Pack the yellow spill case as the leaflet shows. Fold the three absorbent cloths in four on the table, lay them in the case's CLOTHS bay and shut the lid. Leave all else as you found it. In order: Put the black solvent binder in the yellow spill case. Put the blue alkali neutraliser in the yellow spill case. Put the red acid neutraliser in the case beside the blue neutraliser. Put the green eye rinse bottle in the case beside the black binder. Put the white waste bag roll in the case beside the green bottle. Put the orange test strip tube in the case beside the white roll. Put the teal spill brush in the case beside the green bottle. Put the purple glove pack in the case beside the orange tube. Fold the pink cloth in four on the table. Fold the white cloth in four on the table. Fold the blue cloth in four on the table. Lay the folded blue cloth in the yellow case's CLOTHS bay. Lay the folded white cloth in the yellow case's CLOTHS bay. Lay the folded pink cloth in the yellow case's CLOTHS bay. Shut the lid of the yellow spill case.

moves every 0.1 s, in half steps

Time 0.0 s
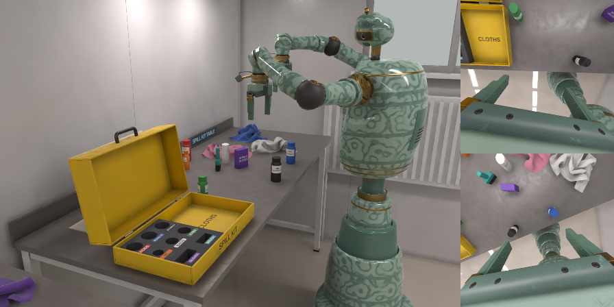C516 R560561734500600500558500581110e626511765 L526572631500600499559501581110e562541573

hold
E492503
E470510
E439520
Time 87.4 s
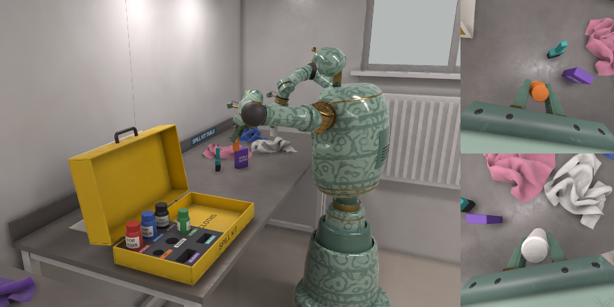C516 R556613761478597514555500584037e613545809 L504612693465591523555500583029e519564608

B498508502
B496515503
B494521505
L500498496 B492527506
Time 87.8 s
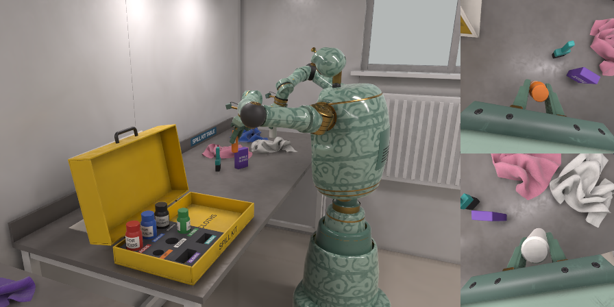C516 R553613755478597514554500584037e610545802 L502612686464591523554500584029e518564601

B490532508
B489537509
B488541509
B487545510
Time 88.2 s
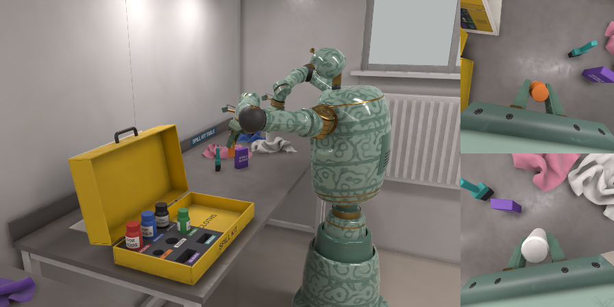C516 R547613737478597513552500585037e602545786 L498612667464591522552500585029e516564582

B487546511
B486548511
B486549512
B486549512
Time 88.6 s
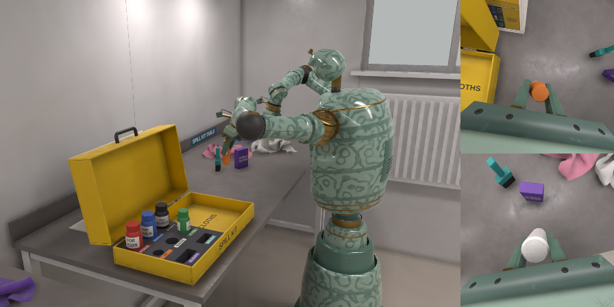C516 R539613713477597513549500587037e593545764 L492612642463591521549500587029e513564558

B486548511
B486546511
B487544510
B488541509
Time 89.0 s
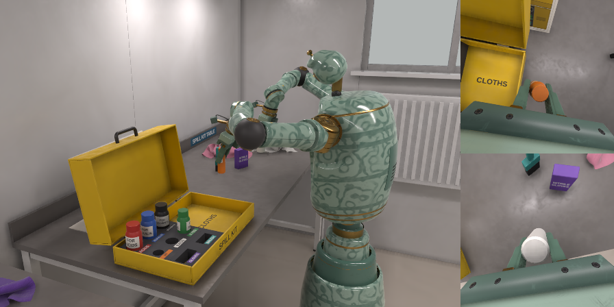C516 R533613690477597512546500589037e584545743 L488612617462591520546500589029e511564534

B489537509
B491531508
B493526506
B494520505
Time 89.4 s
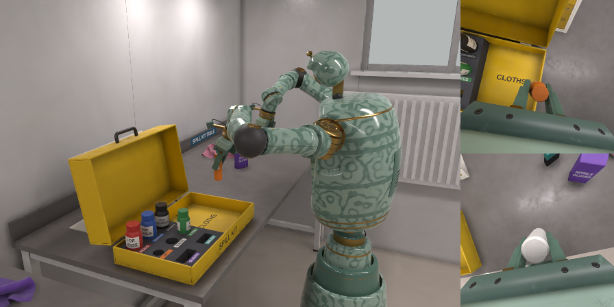C516 R528612673476596512544500590037e579545728 L485612599462591519544500590029e511564517

B496515503
B498508502
B499504501
B500505500
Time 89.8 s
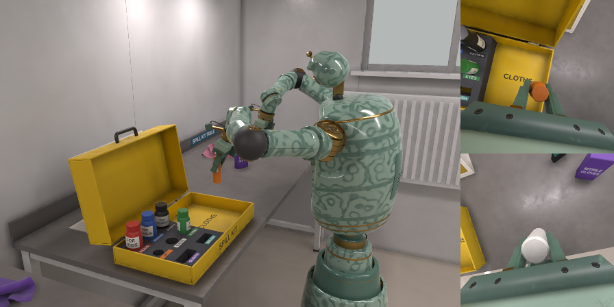C516 R527613668476597511543500590037e577545723 L485612594462591518544500590029e511564512

B500510500
B500516500
B500522500
B500528500
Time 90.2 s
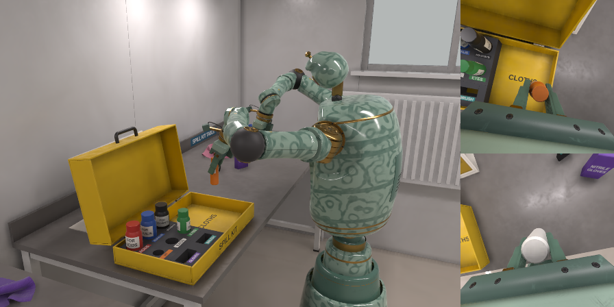C516 R524613663476597511543500590037e574545717 L482612588462591518544500590029e508564506

B500533499
B500538499
B500542500
B500547500
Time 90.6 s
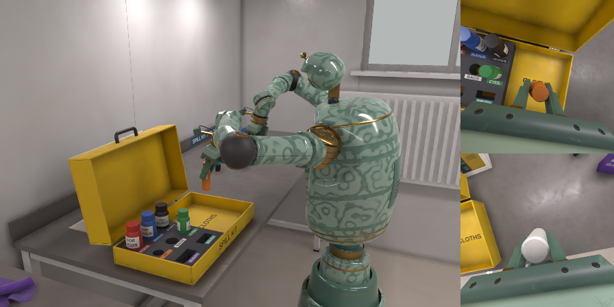C516 R517613648476597511544500590037e567545702 L475612574462591518544500590029e501564492

B500550500
B500554500
B500556500
B500558500
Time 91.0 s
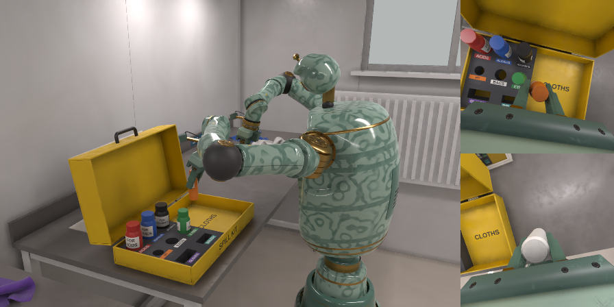C516 R507613628476597511544500590037e557545682 L465612554462591518544500590029e491564471

B500559500
B500559500
B500559500
B500557500
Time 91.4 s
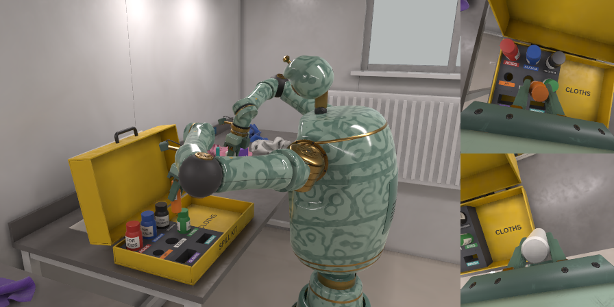C516 R496613605476597511544500590037e546545659 L454612530462591518544500590029e480564448

B500557500
B500555500
B500553500
B500549500
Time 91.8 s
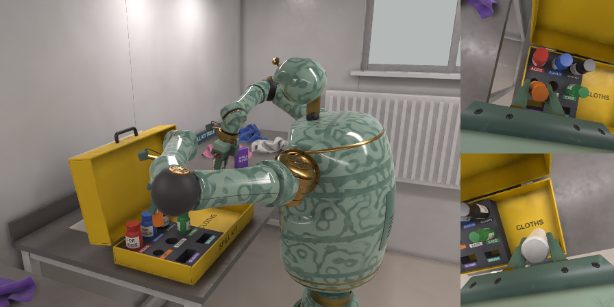C516 R486613583476597511544500590037e536545638 L444612509462591519544500590029e469564427

B500546499
B500541500
B500537500
B500532500
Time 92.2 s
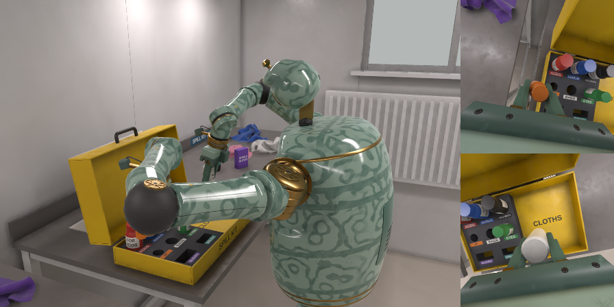C516 R478613567476597511544500590037e528545621 L436612493462591519544500590029e461564410

B500527500
B500520500
B500514500
B500508500
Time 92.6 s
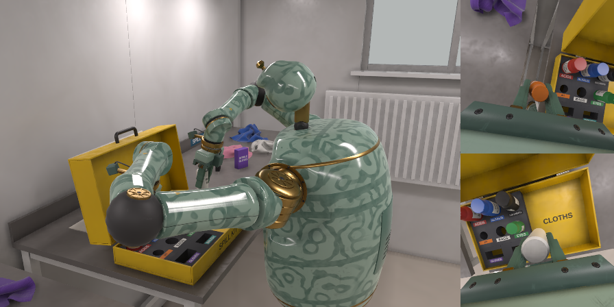C516 R474613558476597511544500590037e524545613 L432612484462591519544500590029e457564402

hold
hold
R493500487
R482500469
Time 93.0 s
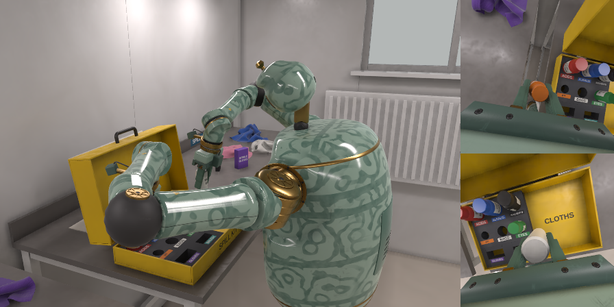C516 R473613557476597511544500590037e523545611 L431612484462591518544500590029e457564401

R470500454
R464500445
R460500440
R460500438
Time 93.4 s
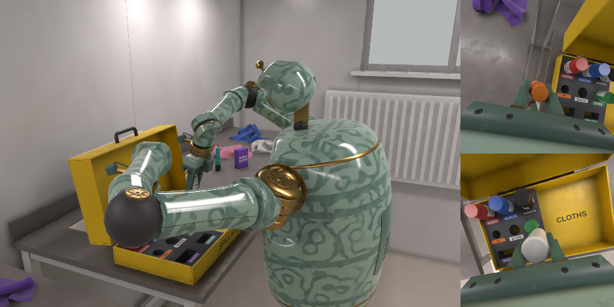C516 R465613546477597512544500590037e513545601 L431612484462591518544500590029e457564401

R457500434498498500500
R457502436
R461510444
R468522454
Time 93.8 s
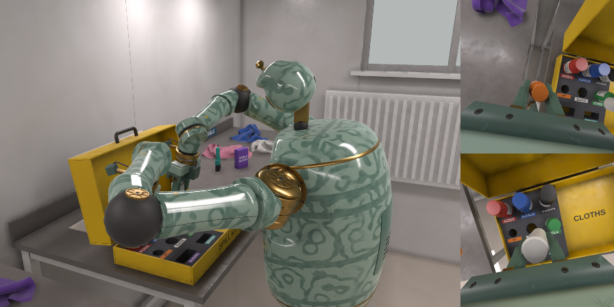C516 R456614533477597511543500590037e505547588 L431612484462591518544500590029e457564401

R477542473
R485556487
R491558498
R494554501
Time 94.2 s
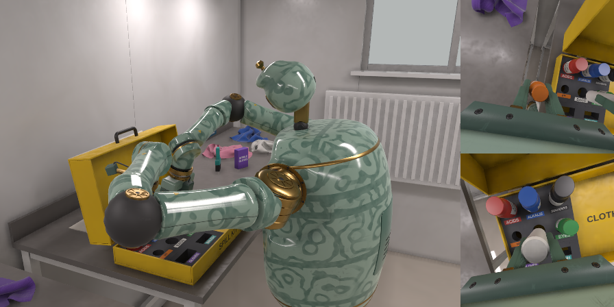C516 R452625529477597511543500590037e500554583 L431612484462591518544500590029e457564401

R498542500
R500530502
R500514502
hold
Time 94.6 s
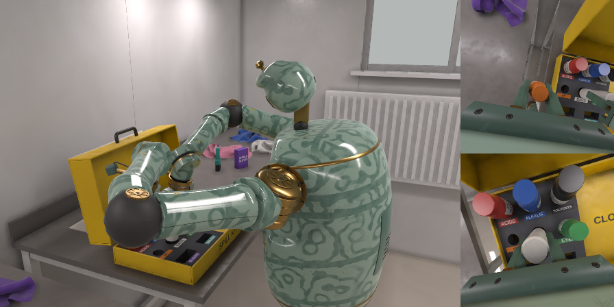C516 R452632529477597511543500590037e499558583 L431612484462591518544500590029e457564401

hold
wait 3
R500498498
hold
hold
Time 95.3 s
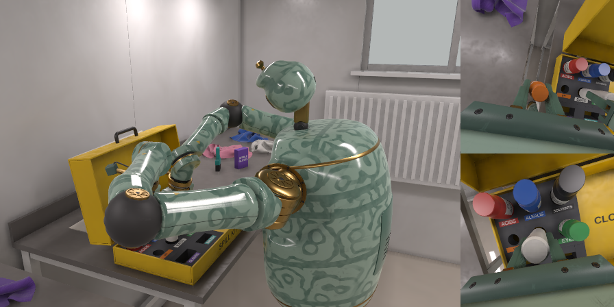C516 R452632529477597511543500590037e499558583 L431612484462591518544500590029e457564401

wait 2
R500502502
R501504504
R500508502
R502508500
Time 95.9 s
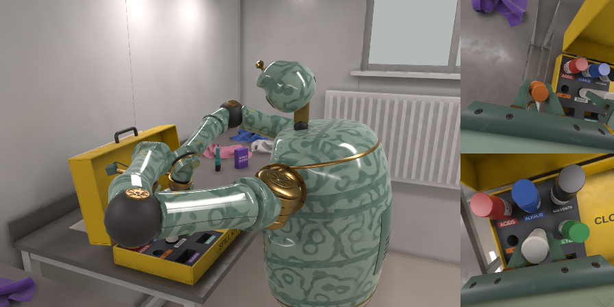C516 R451633529477597511543500590037e499559583 L431612484462591518544500590029e457564401

R502508500
R500508500
R500510500
R502510500
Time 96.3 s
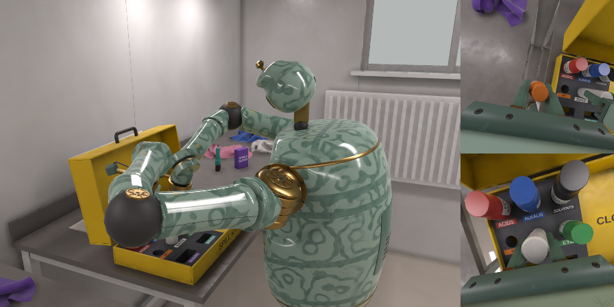C516 R451636529477597511543500590037e498560583 L431612484462591518544500590029e457564401

R502508500
R500508500
R500510500
R502510500
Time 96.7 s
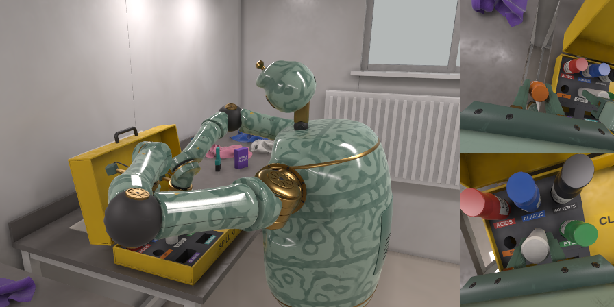C516 R451638529477597511543500590037e498561583 L431612484462591518544500590029e457564401

R502508500
R502508500
R502508500
R500510500
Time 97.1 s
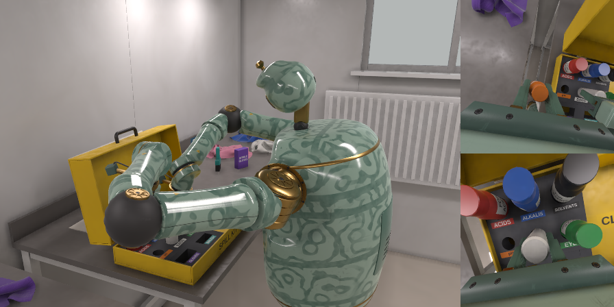C516 R452640529477597511543500590037e498563583 L431612484462591518544500590029e457564401

R500510500
R500508500
R502508500
R502508500
